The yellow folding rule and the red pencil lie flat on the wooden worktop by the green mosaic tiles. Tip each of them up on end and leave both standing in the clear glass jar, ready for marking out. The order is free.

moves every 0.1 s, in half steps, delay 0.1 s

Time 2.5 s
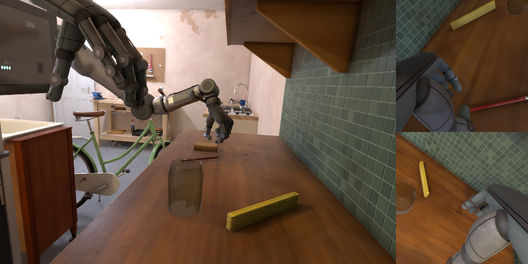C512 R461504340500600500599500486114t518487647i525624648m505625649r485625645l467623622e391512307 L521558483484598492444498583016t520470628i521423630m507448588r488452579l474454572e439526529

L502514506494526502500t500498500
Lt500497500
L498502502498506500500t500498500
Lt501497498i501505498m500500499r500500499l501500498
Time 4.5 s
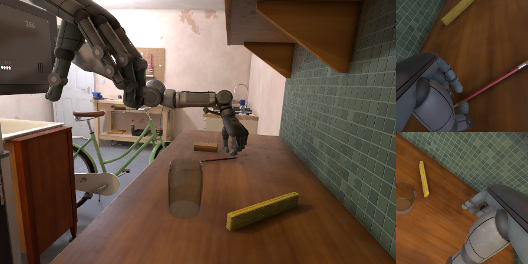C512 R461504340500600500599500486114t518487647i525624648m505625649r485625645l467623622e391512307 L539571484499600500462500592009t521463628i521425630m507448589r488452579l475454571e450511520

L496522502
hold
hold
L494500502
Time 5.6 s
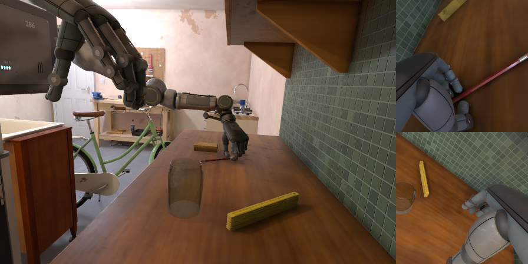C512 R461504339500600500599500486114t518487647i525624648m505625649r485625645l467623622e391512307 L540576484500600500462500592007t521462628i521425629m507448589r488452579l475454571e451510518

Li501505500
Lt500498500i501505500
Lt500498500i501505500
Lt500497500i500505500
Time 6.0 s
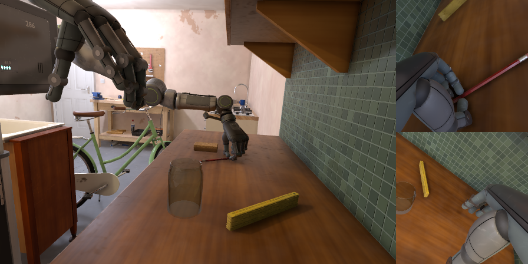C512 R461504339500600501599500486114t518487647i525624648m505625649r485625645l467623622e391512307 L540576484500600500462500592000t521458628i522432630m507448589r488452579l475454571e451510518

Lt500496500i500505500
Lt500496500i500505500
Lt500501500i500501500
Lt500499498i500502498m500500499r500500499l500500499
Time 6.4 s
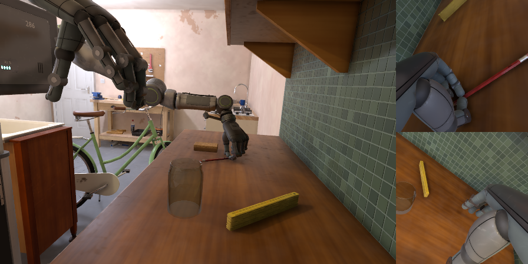C512 R461504339500600500599500486114t518487647i525624648m505625649r485625645l467623622e391512307 L540575484500600500462500592000t521455629i522436630m507448588r488452579l475454571e451510518

Lt501497498i501503498m500500496r500500496l500500497
Ll501500497
L494488502t500496499m500500496r500500496l501499497
L494480502m500500496r500500497l501499497
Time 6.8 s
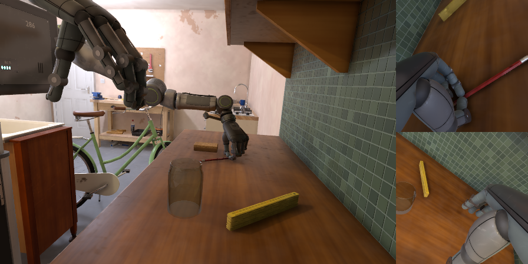C512 R461504339500600500599500486114t518487647i525624648m505625649r485625645l467623622e391512307 L540576484500600500462500592000t521455628i523436629m508448585r488452575l475454568e451510518

L494468502m500500496r500500497l500499497
L494460502i500504498m500500496r500499497l500500497
L494448502
L496442500m500499497r500499498l500499498
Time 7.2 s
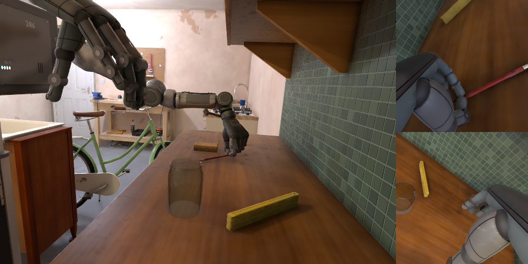C512 R461504339500600500599500486114t518487647i525624648m505625649r485625645l467623622e391512307 L540571484500600500462500592000t520455628i522436630m508448580r489452571l475453564e450511520

L496454500
L496472500m500499498r499499498
hold
hold
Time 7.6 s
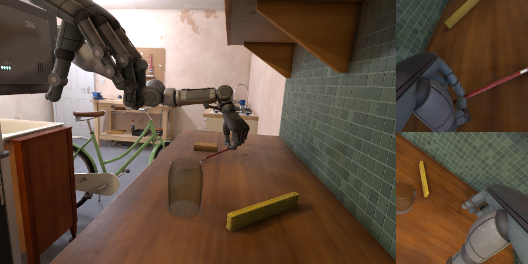C512 R461504339500600500599500486114t518487647i525624648m505625649r485625645l467623622e391512307 L540565484500600500462500592000t520455628i522436630m508447577r488451569l474452562e450511521

hold
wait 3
L492496502
L492494502
hold
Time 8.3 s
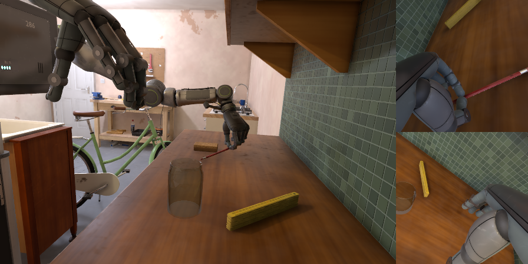C512 R461504339500600500599500486114t518487647i525624648m505625649r485625645l467623622e391512307 L540564484500600500462500592000t520455628i522436630m508447577r488451569l474452562e450511521

hold
hold
L496476492494506494500
L494454482488514488500
L494436470484522480500
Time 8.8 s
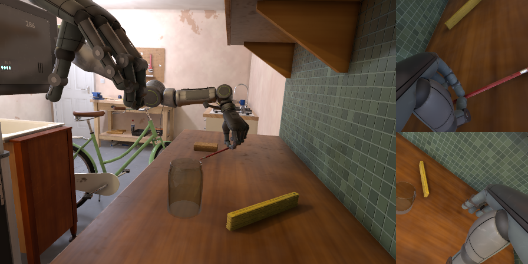C512 R461504339500600500599500486114t518487647i525624648m505625649r485625645l467623622e391512307 L539562484501600499463502593000t520455628i522436630m508447577r488451569l474452562e449512522

L490430462480526476500
L490432456478528472500
L488432454478528470500
L486436450478528470500
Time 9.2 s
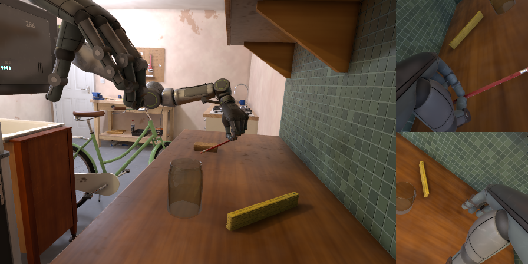C512 R461504340500600501599500486114t518487647i525624648m505625649r485625645l467623622e391512307 L539553478512599489476514596000t520455628i522436630m508447577r488451569l474452562e448514524

L484438448478528470500
L479440444478528468500
L477440440476526468500
L475442436478526468500
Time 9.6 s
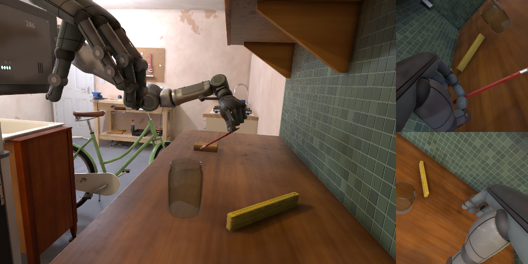C512 R461504339500600500599500486114t518487647i525624648m505625649r485625645l467623622e391512307 L538542468527593474495528596000t520455628i522436630m508447577r488451569l474452562e446517525

L473444432478526468500
L471446428478526466500
L469450422478526466500
L469452418478526466500
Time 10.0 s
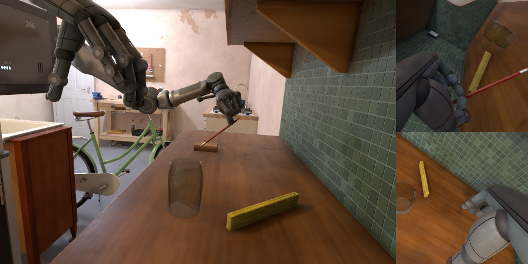C512 R461504340500600500599500486114t518487647i525624648m505625649r485625645l467623622e391512307 L534533456538583458515539591000t520455628i522436630m508447577r488451569l474452562e444520523

L469452414478526468500
L467454412478526468500
L465456408478526466500
L463458404478526466500
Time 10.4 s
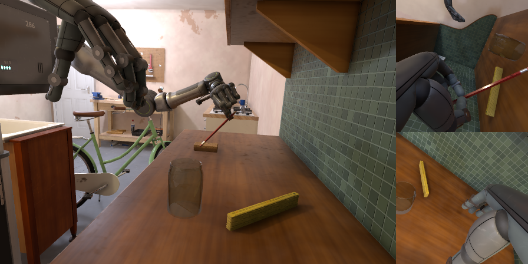C512 R461504339500600500599500486114t518487647i525624648m505625649r485625645l467623622e391512307 L529524440546567441539545581000t520455628i522436630m508447577r488451569l474452562e443523515

L461458402478526466500
L461460400478526466500
L459460398478526466500
L455460396478524466500
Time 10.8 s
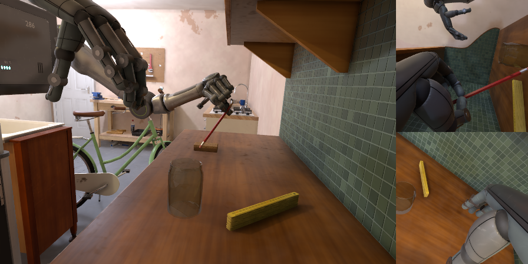C512 R461504339500600500599500486114t518487647i525624648m505625649r485625645l467623622e391512307 L525517425547552429556545570000t520455628i522436630m508447577r488451569l474452562e442524507

L453460396478524468500
L451460396476522468500
L449460398476522468500
L451464408478520470500
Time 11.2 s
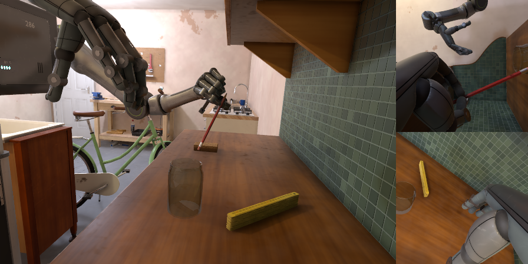C512 R461504339500600500599500486114t518487647i525624648m505625649r485625645l467623622e391512307 L518510406545533417573540555000t520455628i522436630m508447577r488451569l474452562e442523496

L455468424482516474500
L470478452488510484500
L482488478492506492500
hold
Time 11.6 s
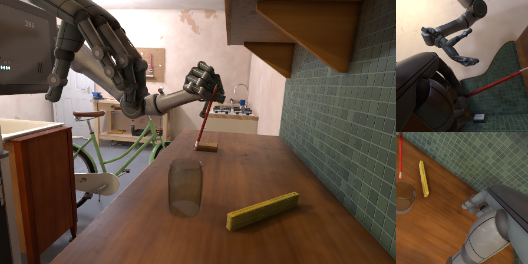C512 R461504339500600501599500486114t518487647i525624648m505625649r485625645l467623622e391513307 L510504392540516410584534543000t520455628i522436630m508447577r488451569l474452562e440521486

hold
hold
hold
L490516498
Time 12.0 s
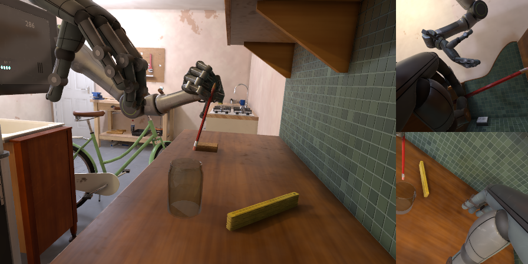C512 R461504340500600500599500486114t518487647i525624648m505625649r485625645l467623622e391513307 L510504391539515409584534542000t520455628i522436630m508447577r488451569l474452562e440521486

L484538496
L478562490502500498500
L474574484504500496500t502497499i501504497r500499499l500499500
L472580480506500494500
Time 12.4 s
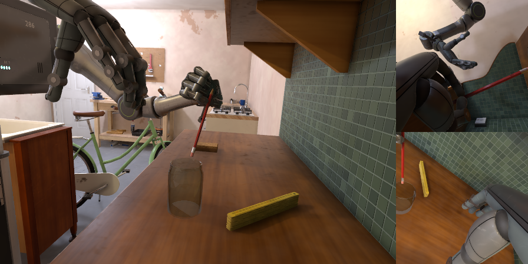C512 R461504339500600501599500486114t518487647i525624648m505625649r485625645l467623622e391513307 L508509390539515409584534542000t520455628i522436630m508447577r488451569l474452562e438523485

L472584478508500492500
L474582482508500490500
L478578486508500492500
L482568490508500492500
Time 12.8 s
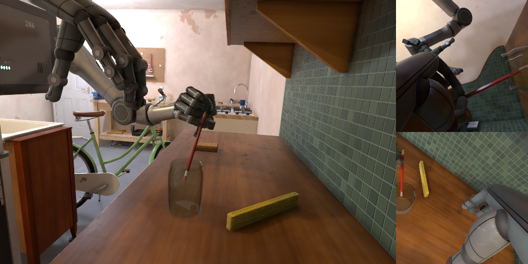C512 R461504339500600501599500486114t518487647i525624648m505625649r485625645l467623622e391513307 L504525386540517410586528544000t522455628i523437629m508447577r488450568l474451562e432529482

L486556494508500494500
L488544496506500494500
L490534496
L492520498
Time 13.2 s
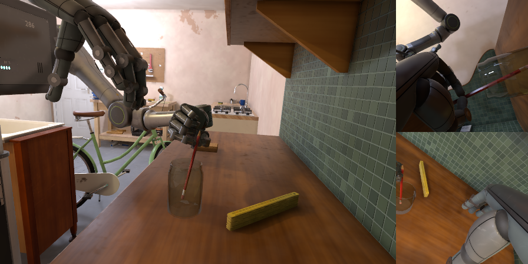C512 R461504339500600500599500486114t518487647i525624648m505625649r485625645l467623622e392513307 L502534385541519411587523545000t522455628i523437629m508447577r488450568l474451562e430530481

hold
hold
hold
hold
hold
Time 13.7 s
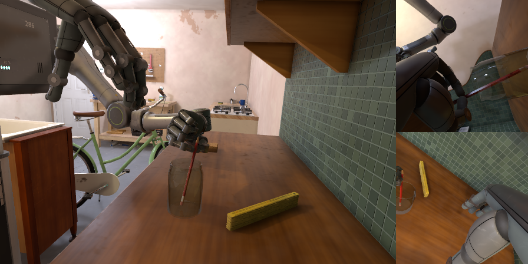C512 R461504339500600501599500486114t518487647i525624648m505625649r485625645l467623622e391513307 L501537384541519411587522545000t522455628i523437629m508447577r488450568l474451562e430531481

L498496504
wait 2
L498496504t500499500i500502499
Lt500499500i500501500
Lt500501500i500499500
hold
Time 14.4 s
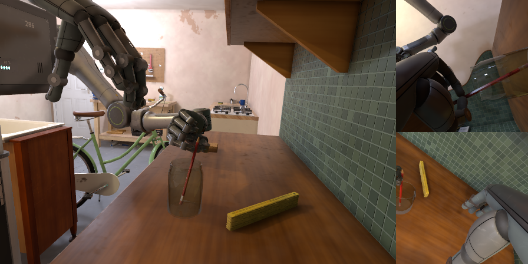C512 R461504339500600501599500486114t518487647i525624648m505625649r485625645l467623622e391513307 L502537384541519411587522545000t522455628i522437630m508447576r488450568l474451562e430531481

Lt500502500i500498500
Li500498500
Lt500505500i499494500m500500502r500501502l500501501
Lt500506500i499492500m500501506l501502504
